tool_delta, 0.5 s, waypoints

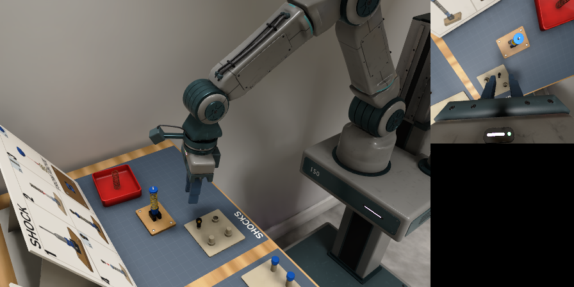R -31 561 619, -11 99 -4, -23 1 97, 28. Base. Camera 1517, 2 57 82, 100 -4 0

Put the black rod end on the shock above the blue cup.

R479488549499487507499 B500500500
